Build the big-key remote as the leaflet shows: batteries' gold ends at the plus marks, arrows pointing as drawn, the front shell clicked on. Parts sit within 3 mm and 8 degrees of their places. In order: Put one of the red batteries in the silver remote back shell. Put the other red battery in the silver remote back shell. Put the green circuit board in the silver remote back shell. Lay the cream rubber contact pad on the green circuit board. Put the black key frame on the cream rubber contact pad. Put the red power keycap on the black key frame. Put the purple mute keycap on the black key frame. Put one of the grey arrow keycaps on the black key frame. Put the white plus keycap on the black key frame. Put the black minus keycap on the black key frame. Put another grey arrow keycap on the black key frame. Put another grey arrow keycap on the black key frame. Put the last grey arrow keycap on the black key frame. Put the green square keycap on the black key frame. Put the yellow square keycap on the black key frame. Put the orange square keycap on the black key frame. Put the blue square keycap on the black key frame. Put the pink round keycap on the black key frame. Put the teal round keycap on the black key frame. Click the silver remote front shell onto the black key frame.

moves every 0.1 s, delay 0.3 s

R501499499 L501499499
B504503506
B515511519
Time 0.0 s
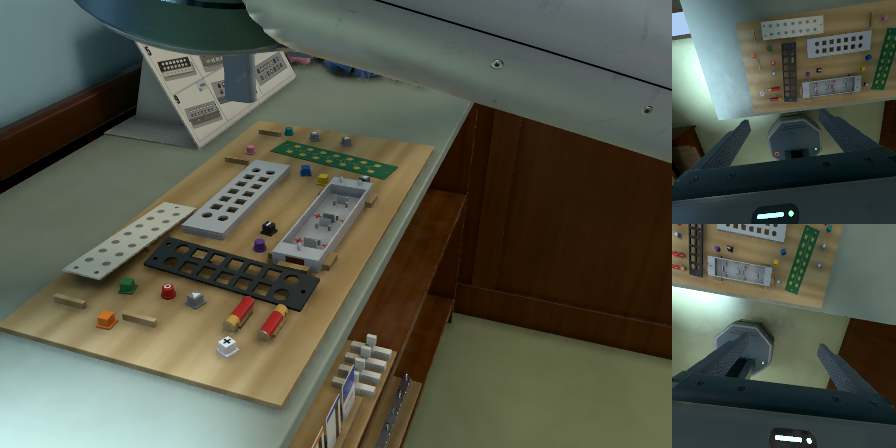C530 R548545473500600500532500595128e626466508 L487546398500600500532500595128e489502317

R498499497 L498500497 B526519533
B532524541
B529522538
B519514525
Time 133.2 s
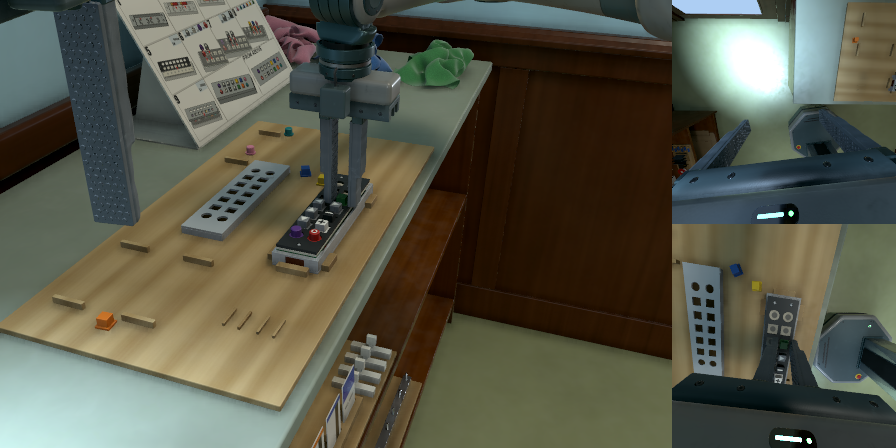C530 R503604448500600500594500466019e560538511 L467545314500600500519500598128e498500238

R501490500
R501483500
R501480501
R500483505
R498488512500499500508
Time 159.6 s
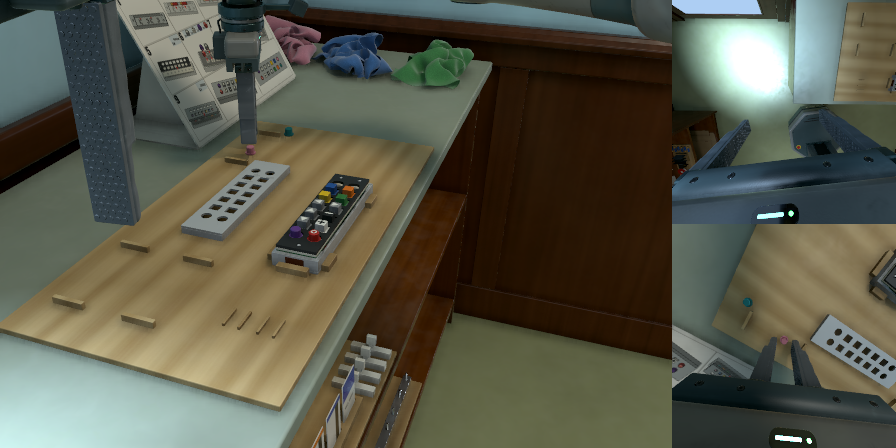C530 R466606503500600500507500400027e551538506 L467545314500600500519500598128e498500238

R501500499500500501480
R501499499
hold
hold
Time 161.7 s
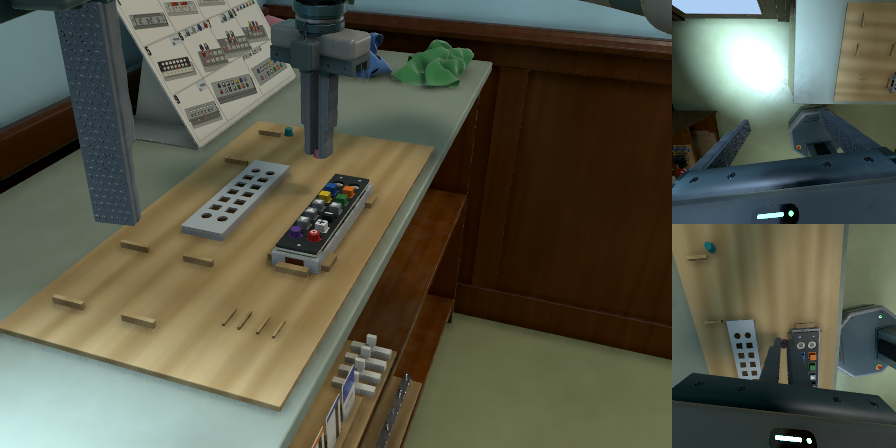C530 R497596467499600501587501451012e568534514 L467545314500600500519500598128e498499238

R503509498
R501507499
hold
hold
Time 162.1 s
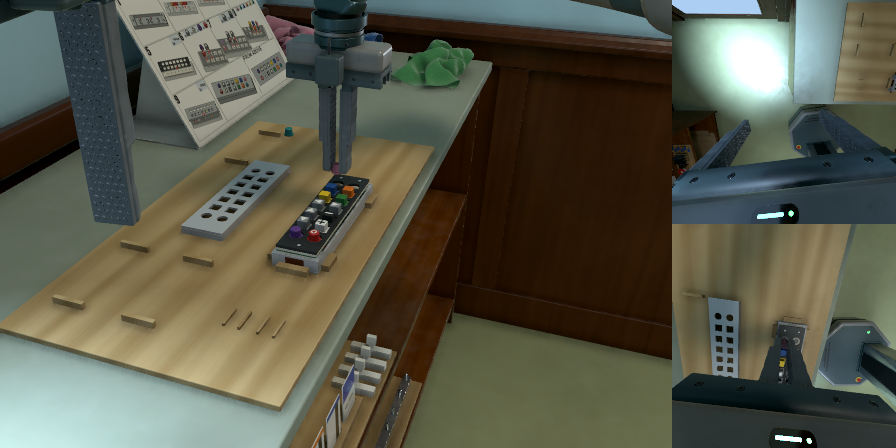C530 R502599461500600500594500465012e568535514 L467545314500600500519500598128e498499238

hold
hold
R501500499
R501502499
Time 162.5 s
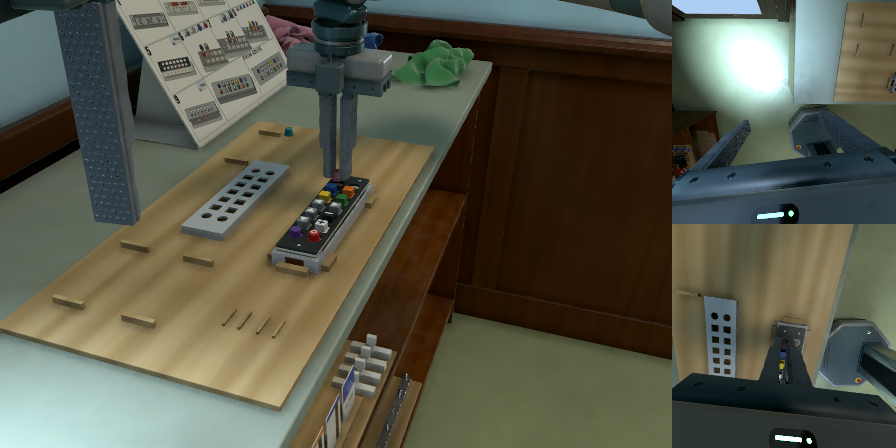C530 R502601461500600500594500466012e568536514 L467545314500600500519500598128e498499238

R501503499
R501504500
R501503500
R501503501
R501503500
R501503500
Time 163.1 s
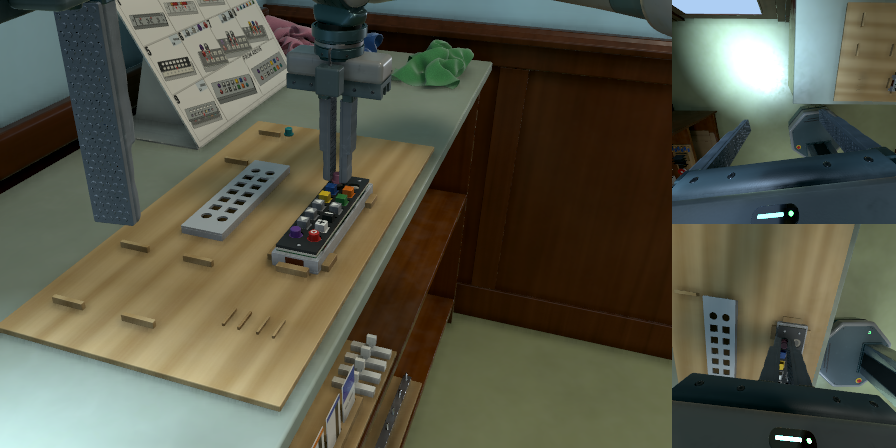C530 R502602461500600500594500466012e568537514 L467545314500600500519500598128e498499238

hold
R500501499
hold
hold
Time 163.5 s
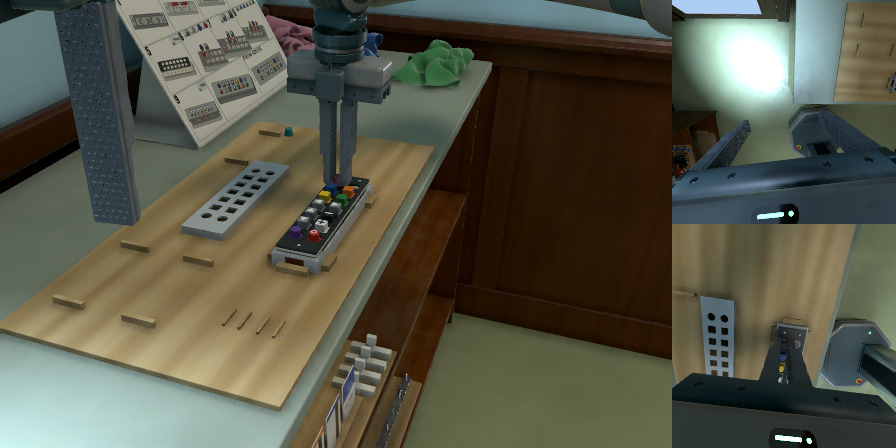C530 R502604461500600500594500466012e569537514 L467545314500600500519500598128e498499238

R500499500500499500514
R501499500500499500507
R501499500
hold
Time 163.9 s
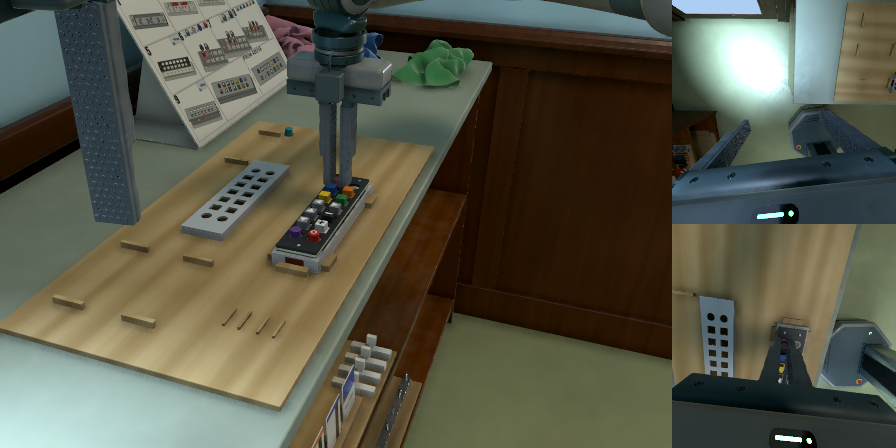C530 R502604461500600500594500466014e568537514 L467545314500600500519500598128e498499238

R501496499
R501491499
R501484499
R501478500
R499478504500501500500
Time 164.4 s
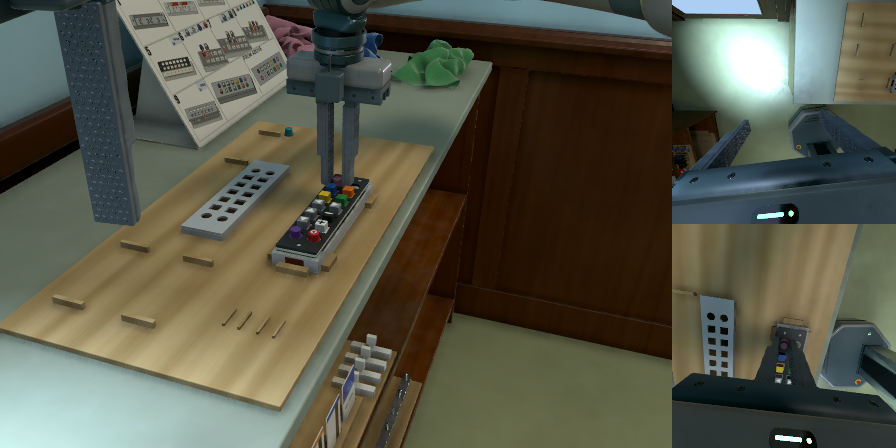C530 R502604461500600500594500466019e568537514 L467545314500600500519500598128e498499238

R497482510500502500500
R492489523500505500508
R487494539500507500500
R482497554500509500500
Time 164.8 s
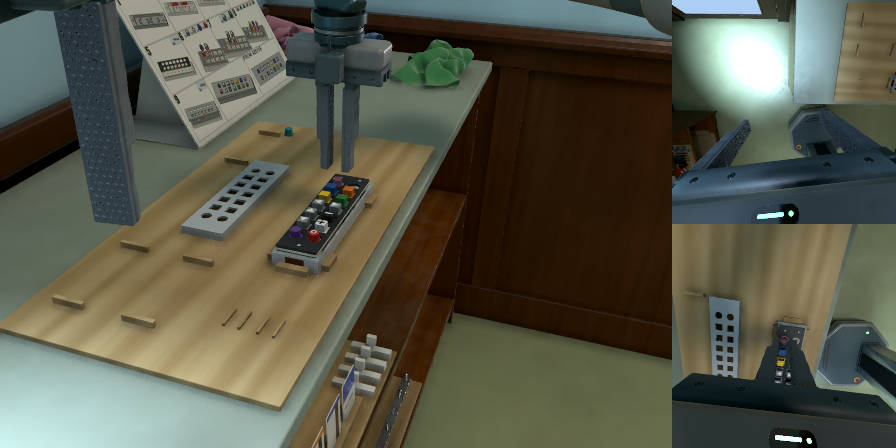C530 R501597462500600500594500466019e568535514 L467545314500600500519500598128e498499238

R479498565501511500500
R477500570501512500500e505497502
R476501572501513501500e499497500
R475503572501513501500e494499498
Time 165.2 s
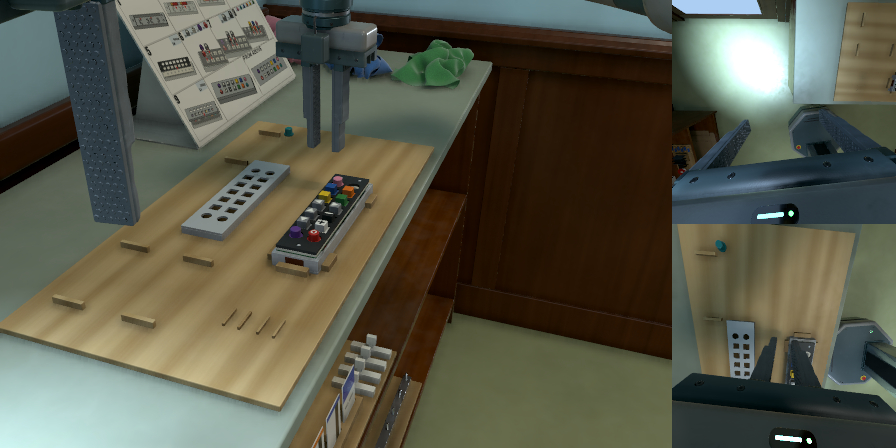C530 R497595476500600499591499458027e571534516 L467545314500600500519500598128e498499238

R475505572501513501500e488501496
R477508567501512501500e486502495
R480510559501510501500
R485509546502508501500
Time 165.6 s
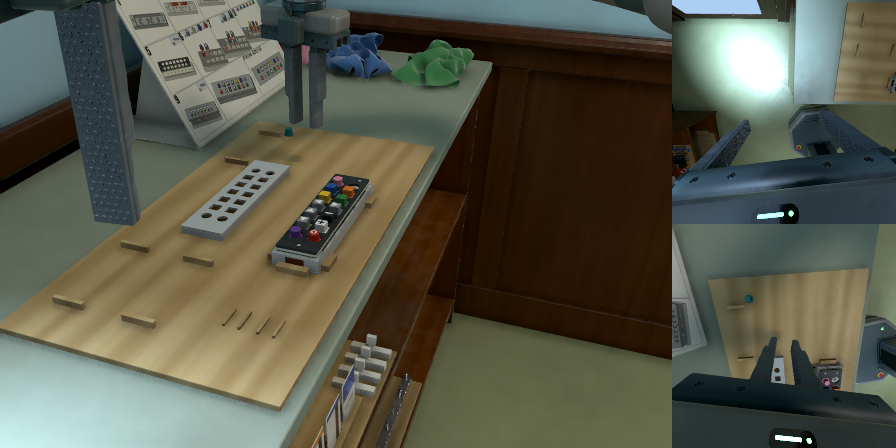C530 R488596500501600499584499445027e572533516 L467545314500600500519500598128e498500238

R489507532502505501500
R494504520502503501500
R497502510
R499500503501501500500
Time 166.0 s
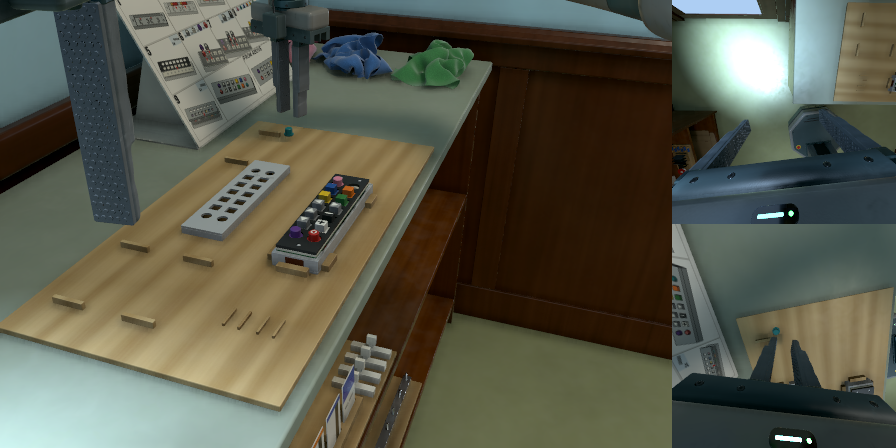C530 R482600519500600499577499436027e568534514 L466545314500600500519500598128e498500238

hold
hold
hold
R501509499
